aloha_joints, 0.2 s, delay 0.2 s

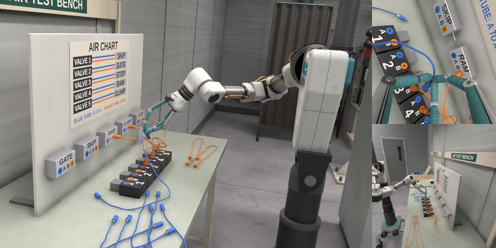R joints 33 64 -50 131 32 -67 112, 596 -258 201, 66 11 -75, 53 -77 35, 2, tips 0 -11 199, 1 2 200, -7 5 198. Torso joints 485. Base. Camera 153 1034 607, 21 -94 -26, -97 -23 7
[0.571, 1.116, -0.867, 2.282, 0.557, -1.165, 1.949, 0.01, 0.000, -0.011, 0.199, 0.001, 0.002, 0.200, -0.007, 0.005, 0.198, 0.485, 0.000, 0.000, 0.000]

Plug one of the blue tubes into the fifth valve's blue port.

[0.175, 1.308, -0.662, 2.208, 0.234, -0.761, 2.430, 0.00, 0.000, -0.005, 0.197, -0.007, -0.004, 0.195, -0.001, 0.001, 0.196, 0.485, 0.000, 0.000, 0.000]
